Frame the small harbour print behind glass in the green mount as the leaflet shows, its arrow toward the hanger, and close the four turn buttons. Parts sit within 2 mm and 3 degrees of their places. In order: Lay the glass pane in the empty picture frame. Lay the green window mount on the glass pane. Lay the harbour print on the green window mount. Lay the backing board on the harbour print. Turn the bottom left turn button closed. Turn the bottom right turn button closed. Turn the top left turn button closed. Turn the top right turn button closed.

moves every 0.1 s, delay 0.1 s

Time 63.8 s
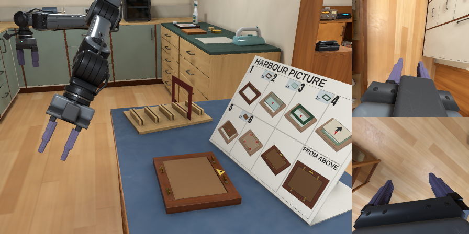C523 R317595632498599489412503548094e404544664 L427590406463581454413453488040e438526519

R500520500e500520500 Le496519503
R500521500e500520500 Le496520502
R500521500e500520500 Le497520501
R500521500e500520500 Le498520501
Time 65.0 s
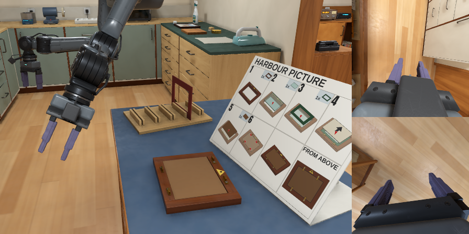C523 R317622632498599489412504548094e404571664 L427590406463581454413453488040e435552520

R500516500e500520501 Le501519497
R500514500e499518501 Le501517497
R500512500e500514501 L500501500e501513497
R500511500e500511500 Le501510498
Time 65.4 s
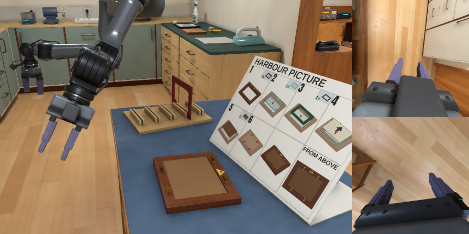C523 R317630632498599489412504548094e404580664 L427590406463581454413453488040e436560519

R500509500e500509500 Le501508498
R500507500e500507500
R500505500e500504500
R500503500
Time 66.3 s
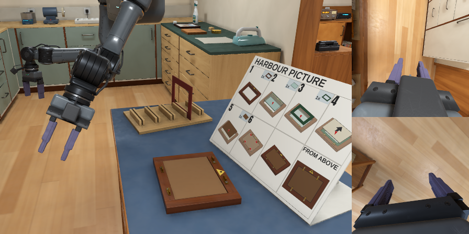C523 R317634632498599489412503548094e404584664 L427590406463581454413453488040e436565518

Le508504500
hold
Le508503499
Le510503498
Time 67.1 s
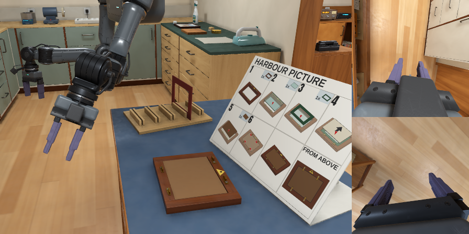C523 R317634632498599489412503548094e404584664 L432591407465583457411456487040e443567518

L551513515512501491500
L552513516512501490500
L552513516512501490500
L552513516512500490500
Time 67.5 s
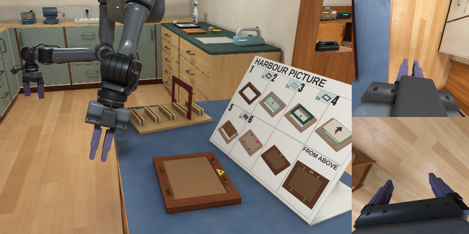C523 R317634632498599489412504548094e404584664 L454597414477594473406472482016e454568515

L552512516512500490500
L552512516512501490500
L548512514511501491500
L537512511508501492500
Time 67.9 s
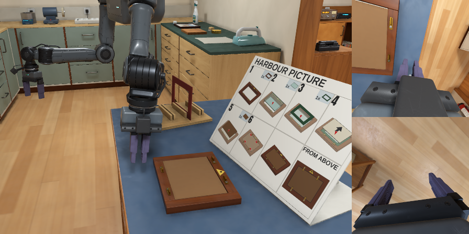C523 R317634632498599489412504548094e404584664 L477602421491599491403490480016e467568512

L524513507505501495500
L511516504503500497500
L504515501
L501508500
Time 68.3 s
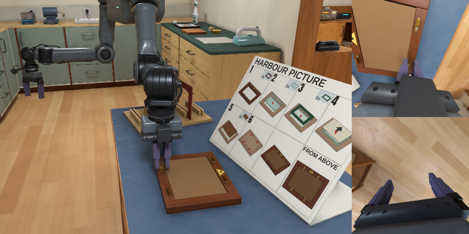C523 R317634632498599489412504548094e404584664 L489608424500600500402500480016e475568512

hold
hold
L500500500500500500484
hold
hold
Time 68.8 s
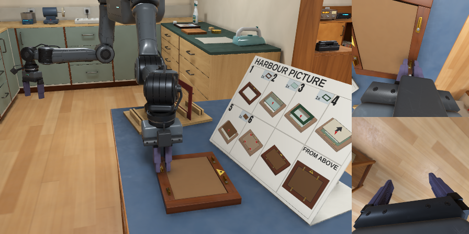C523 R317634632498599489412504548094e404584664 L489611424500600500402500480016e475568512

hold
hold
hold
L500500500500493500500
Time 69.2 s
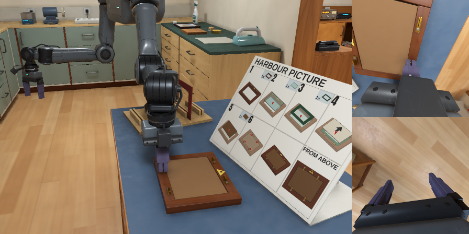C523 R317634632498599489412503548094e404584664 L489611424500600500402500480002e475568512

L502500500500474500500
L503500501500457500500
L503500503500449500500
L503500504500446500500
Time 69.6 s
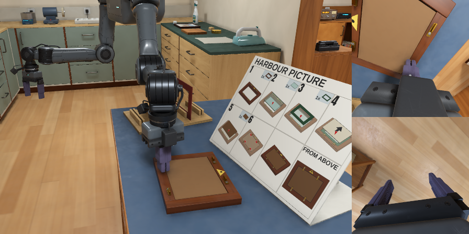C523 R317634632498599489412503548094e404584664 L490611425500600500416500446002e476568513

L502500505500445500500
L502500505500447500500
L501500505500450500500
L500500504500460500514e502502502
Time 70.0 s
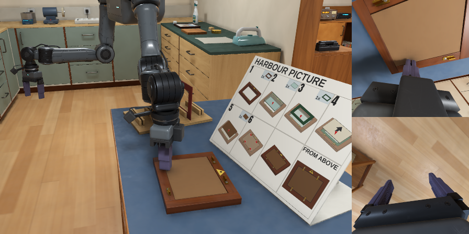C523 R317634632498599489412504548094e404584664 L491611426500600500484500401002e478569515

L500500502501480500500e500501502
L500500500501495500500
L500500500
hold
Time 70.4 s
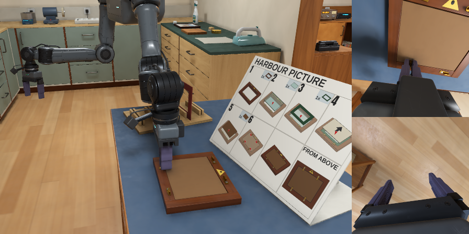C523 R317634632498599489412503548094e404584664 L491611427500600500521500402016e479569515

hold
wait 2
L500492498500503500500
L501485496500508500500
L501487490499519500500
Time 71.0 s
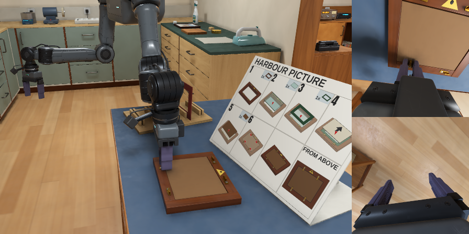C523 R317634632498599489412503548094e404584664 L491609427500600500519501402016e479569515

L502492484500529500500
L502496478500537500500
L503498473500544500500
L503499472500547500500
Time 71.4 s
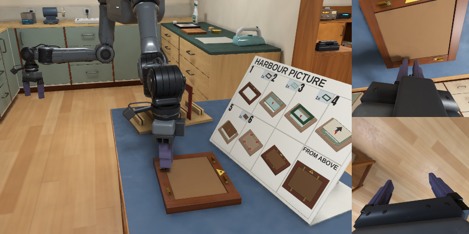C523 R317634632498599489412503548094e404584664 L492605421500600500478500403016e478565509

L503499472499547500500
L503499472499546500500
L503500473500545500500
L502502478500536500500
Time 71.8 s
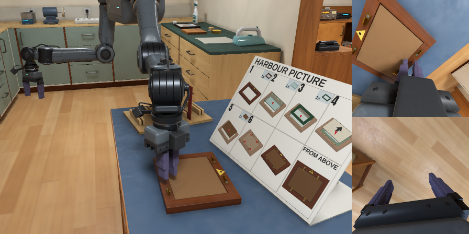C523 R317634632498599489412503548094e404584664 L493605408500600500419500442016e480552497

L501506485499525501500
L501512493499513501500
L501514497500504500500
L500509499
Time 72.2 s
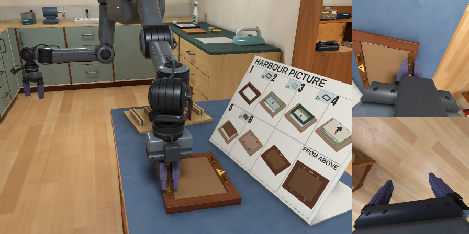C523 R317634632498599489412504548094e404584664 L494608401500600500402500479016e484539489

L500502498
hold
hold
L500500500500500500484
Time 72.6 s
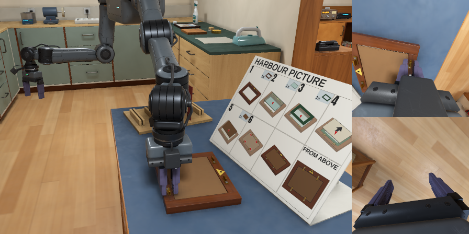C523 R317634632498599489412504548094e404584664 L494610401500600500402500480016e484536488

hold
hold
hold
hold
hold
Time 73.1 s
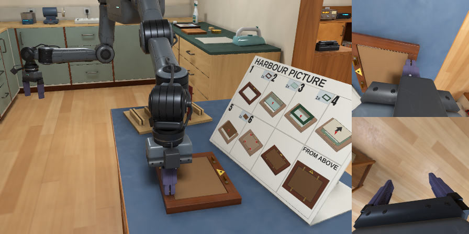C523 R317634632498599489412504548094e404584664 L494610401500600500402500480002e483536488

L500500500500497500500
L502500501500480500500
L503500501499461500500
L504500502499451500500
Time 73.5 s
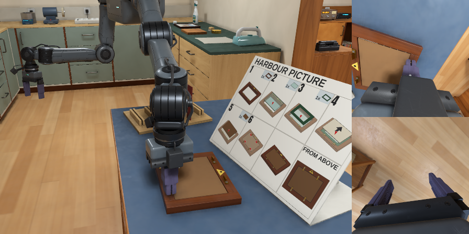C523 R317634632498599489412504548094e404584664 L495610401500600500409500459002e483537488

L504500503500446500500
L503500504500445499500
L502500505500446500500
L501500505500449500500
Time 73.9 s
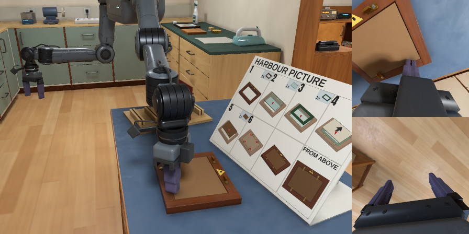C523 R317634632498599489412503548094e404584664 L496610403500600500468500405002e480542490

L500500504500455500514
L499500502500473500500
hold
L500500500
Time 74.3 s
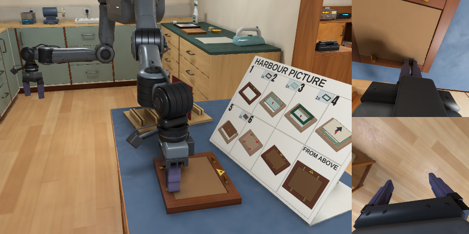C523 R317634632498599489412503548094e404584664 L496610404500600499522499402016e477542490

hold
hold
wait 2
Le498494496
Le496487493
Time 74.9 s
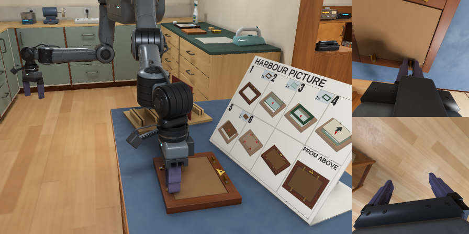C523 R317634632498599489412504548094e404584664 L496610404500600499521499402016e477542490

Le497484491
Le497482491
Le500479490
Le502475490
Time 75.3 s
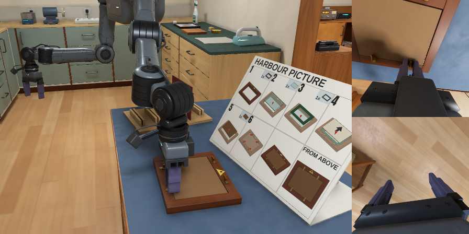C523 R317634632498599489412504548094e404584664 L496611404500600499521499402016e475535486

Le504475491
Le506477493
L500497501e507476494
L501490502501502500500e505479495
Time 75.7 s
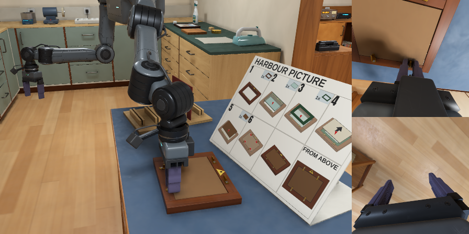C523 R317634632498599489412504548094e404584664 L496610404500600499521499402016e477525483

L503486504501506500500e503486497
L507489508500513500500e503493499
L510494512500518500500e506495500
L512498514500520500500e509495499
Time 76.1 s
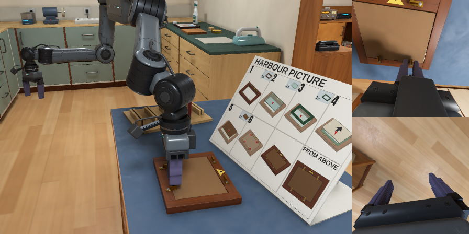C523 R317634632498599489412504548094e404584664 L497606405500600500514500401016e479518481

L512499515500521500500e512496501
L513498515500521499500
L513499515500521499500
L513500518501523500500
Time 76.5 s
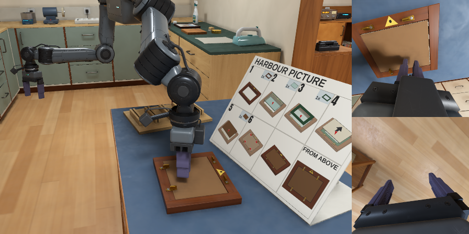C523 R317634632498599489412503548094e404584664 L503605411500600499483499401016e484517482

L513500519501524500500e479514501
L514500519500524499500e480501497
L517500522501528499500e481498497
L520500526501533500500e484499499
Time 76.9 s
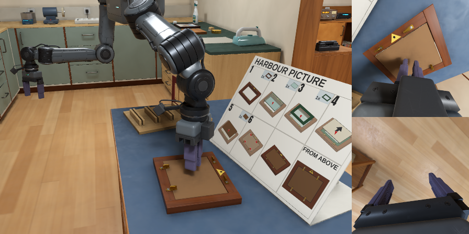C523 R317634632498599489412503548094e404584664 L510605420500600499447499415016e475522482

L522500528501537500500e488499500
L524500528500539499500e492495498
L521501524500535499500e495493498
L514504517501525499500e499496499
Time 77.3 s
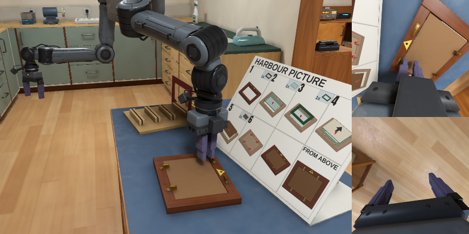C523 R317634632498599489412503548094e404584664 L519605432500600499410499456016e469521481

L508508509500514499500e501499499
L504512504500506500500e503498500
L502512501e504497500
L501506500e503496499
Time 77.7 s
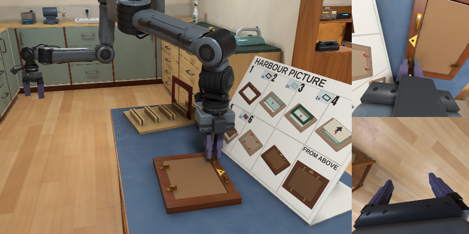C523 R317634632498599489412503548094e404584664 L523609437500600500402500480016e470520481

Le500498500
hold
hold
L500500500500500500484
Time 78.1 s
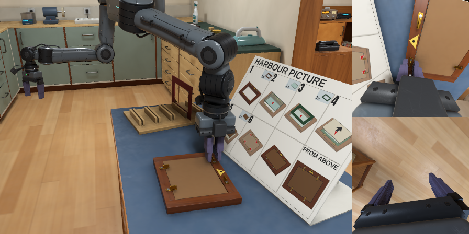C523 R317634632498599489412503548094e404584664 L524610437500600500402500480016e470519481

hold
hold
hold
hold
hold
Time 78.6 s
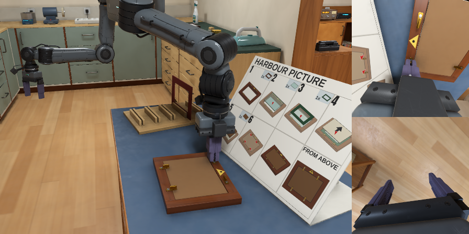C523 R317634632498599489412504548094e404584664 L524610437500600500402500480004e470519481

L500500499500492500500e500492499
L498500498500474500500e501478497
L497500498500458500500e503476496
L496500497500449500500
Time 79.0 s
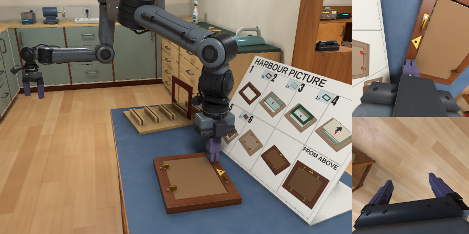C523 R317634632498599489412503548094e404584664 L523610437500600500407500463002e471514480

L497500496500445500500
L498500495499445500500e508481498
L499500495499446500500
L499500495499449500500
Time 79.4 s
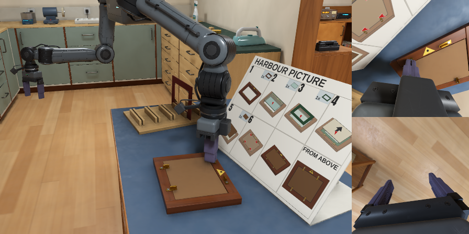C523 R317634632498599489412503548094e404585664 L522610435500600500464500407002e473506479

L500500496500460500514
L500500498500480500500
hold
hold
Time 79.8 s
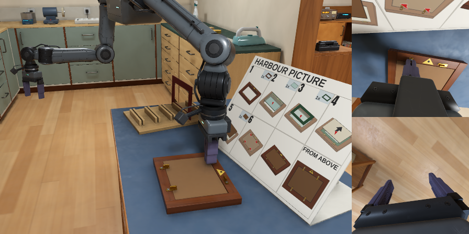C523 R317634632498599489412504548094e404585664 L522610434500600500521500402002e476502479

L500500500500500500500
hold
hold
hold
L500491500500491500500
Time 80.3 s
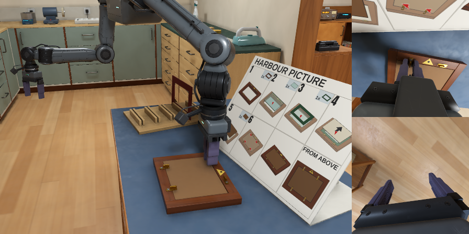C523 R317634632498599489412504548094e404585664 L522610434500600500521500402016e476502479

L501483499500481500500
L501485496499473501500
L502490494500468500500
L503494491500463500500
